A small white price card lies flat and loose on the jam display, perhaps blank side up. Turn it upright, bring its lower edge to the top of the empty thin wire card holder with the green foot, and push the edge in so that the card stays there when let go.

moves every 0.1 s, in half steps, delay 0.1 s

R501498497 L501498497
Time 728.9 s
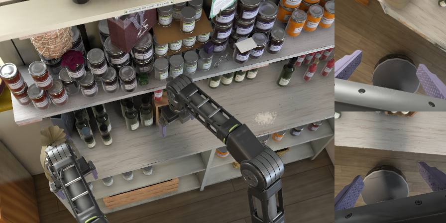C564 R514848406500600500584500555110e566773340 L431849352500600500584500554110e472773278

R501492497 L501492497
R502478499e498484501 L502478499e499484503
R502464499e498466501 L502464499e499466503
R501460497e498458501 L501460497e499458503
R501468497e499464503 L501468497e499464503
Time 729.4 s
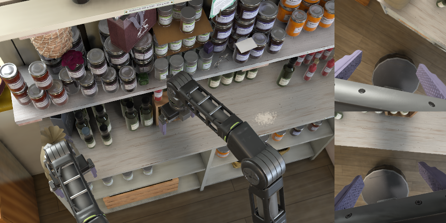C564 R514843406500600500584500555110e566770340 L431843352500600500584500554110e472769278

R502480499e499478503 L502480499e499478503
R502494499 Le501494502
hold
L501498497
hold
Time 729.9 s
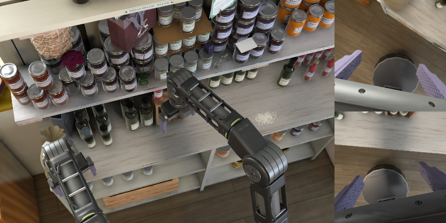C564 R514840406500600500584500555110e567764340 L431840352500600500584500554110e472764278

L501498497500500500460
R511498495 L506492504504502500460
R527500492 L516484515511504504460
R549502486 L527474525518508505500
R568506481 L537464536525512506500
R581506480 L543458544530514508460
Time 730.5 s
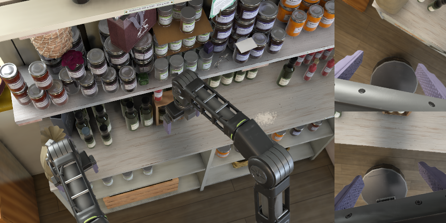C564 R520840405500600500584500555110e571763338 L434837355498600507586498551101e473762275

R587506479 L546458547532514507460
R586508477 L545456549534514506460
R585508478 L543456550532514507460
R585506478 L546458551532514507461
R586506477 L546458551532514507500
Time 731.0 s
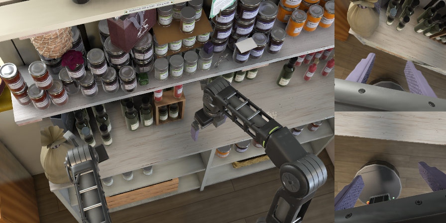C564 R543842399500600500584500555110e590759330 L446825369494593537592491537056e475758263

R586506477 L547456549535514508500
R585508478 L545456549535514508500
R584508476 L546458551532514507500
R585506478 L544460552532514507500
R583506479 L546460551532514507500
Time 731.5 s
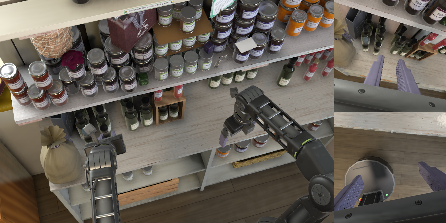C564 R567845393499600500584500555110e607761320 L459814384495577564597489521026e476757257

R580506478 L546460551535514508500
R568506481 L544460552535514508500
R550504485 L545460554532514507500
R529502491 L544464557532514507500
R512498497 L544466557534516506500
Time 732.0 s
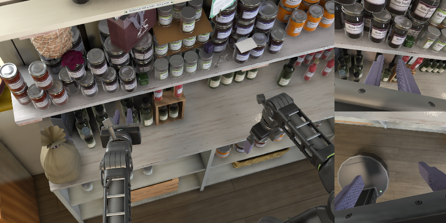C564 R586847389499600500584500555110e617764311 L472803400500553585600492505026e477757258

R501498497 L541468556534516506500
L540468557533514509500
L539472559533514509500
L536476558532514507500
R499498498 L526478550529512504500
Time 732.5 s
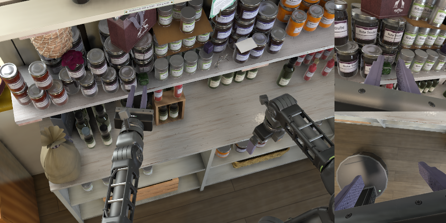C564 R588847388500600500584500555110e618764311 L484795417510526596599501489026e470761268

L518486538521508503500
L508492521514506502500
L503496505
hold
hold
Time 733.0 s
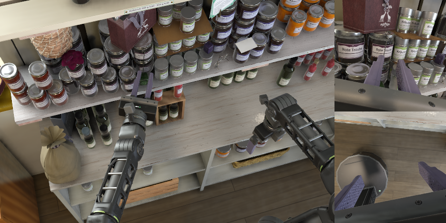C564 R588847389500600500584500555110e618764311 L488792426517510598598507483026e461769277

hold
hold
hold
R500496496 L499496494
hold
hold
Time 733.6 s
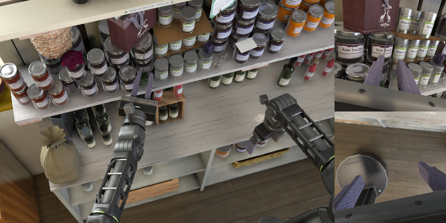C564 R588847388500600500584500555110e618764310 L488792426517510598598506483026e461769277

hold
L497500508500500500488
L492500521
L492502535
L493504545
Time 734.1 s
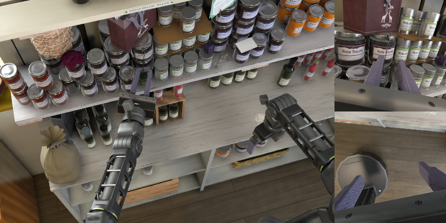C564 R588847388500600500584500555110e618764310 L487792430517510598598506483022e460770280

L497502546
L503502539
L504500527
L504500518
L502498508
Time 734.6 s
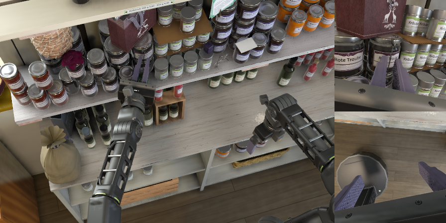C564 R588847388500600500584500555110e618764310 L487793441517510598598506482014e462776290

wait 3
L498498496
hold
L496498497
hold
hold
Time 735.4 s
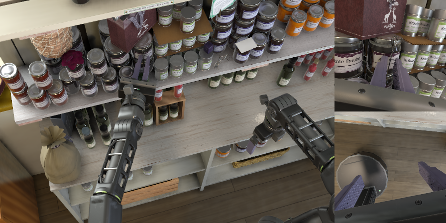C564 R588847388500600500584500555110e618764310 L487793442517510598598506483014e462777292

L500496496
hold
L500498496500500500486
hold
hold
hold
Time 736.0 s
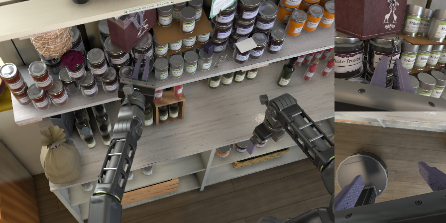C564 R588847388500600500584500555110e618764310 L487793442517510598598506483014e462777292

hold
hold
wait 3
L498494496
L500494496500498500500
L502498495500488500500
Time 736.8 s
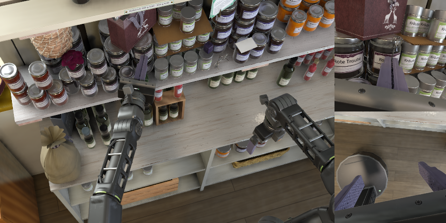C564 R588847388500600500584500555110e618764310 L487793442516510598598506483001e462777292

L502498490500476500500
L500496487500470500500
L496494486500468500500
L491494486500468500500
L493496486500468500500e590488498
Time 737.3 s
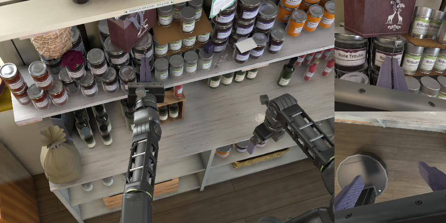C564 R588847388500600500584500554110e618764310 L487793440494510599600506505001e483767290

L495496485500468500500e587496501
L498498486500470500500e581502504
Re507504501 L499498489503482501500e552504502
Le519504502
L496502495500498500500
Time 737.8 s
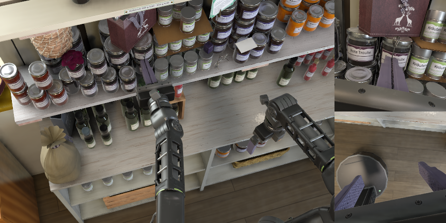C564 R588847388500600500584500555110e618764311 L486793438472510596596506527001e503766290

hold
L503498496
L503498496
hold
R498498496
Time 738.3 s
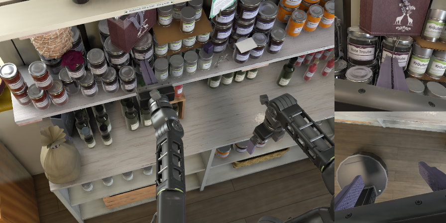C564 R588847388500600500584500554110e619765311 L486793438472510595596506528001e504766290

L498498496500500500519
hold
hold
hold
hold
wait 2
